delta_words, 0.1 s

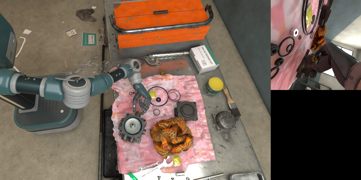R 32 808 249, -31 42 -85, 94 0 -34, 17, tips 15 25 124, 16 68 126, 7 45 76, -10 40 68, -21 40 61. Camera 862, 1 91 41, 100 -2 0

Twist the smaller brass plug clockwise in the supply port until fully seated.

R right 0 close 7t485506500i514495500m500500499r500500500l500500500
